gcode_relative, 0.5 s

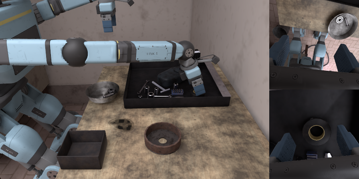R 906 -146 50, 34 4 -94, 13 -99 0, 86. L 540 17 278, 0 0 -100, 0 -100 0, 94. Camera 724 -946 519, -9 85 -51, 100 6 -7

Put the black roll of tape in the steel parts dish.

T1 G91 G1 X0.6 Y-5.1 Z-20.4
T2 G91 G1 X0.0 Y-0.2 Z0.0
